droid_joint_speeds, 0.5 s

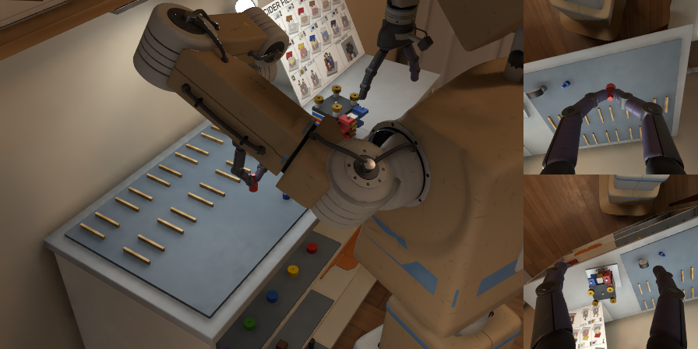R joints 132 10 -115 96 -69 38 84, 387 -134 267, 0 0 -100, 0 100 0, 126, tips 0 -74 146, 0 74 147. L joints 121 29 -116 114 -69 19 97, 362 225 178, 0 0 -100, -26 97 0, 3, tips 0 10 146, 0 -10 146. Torso joints 503. Base. Camera -386 669 871, 67 -41 -62, -53 -85 0

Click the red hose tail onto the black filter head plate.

[0.00, 0.01, -0.01, 0.00, 0.00, 0.00, -0.01, 0.00, 0.000, 0.000, 0.000, 0.000, 0.000, 0.000, 0.00, -0.02, 0.00, -0.02, 0.00, 0.01, 0.00, 1.00, 0.000, 0.000, 0.000, 0.000, 0.000, 0.000, 0.000, 0.029, -0.070, 0.000]
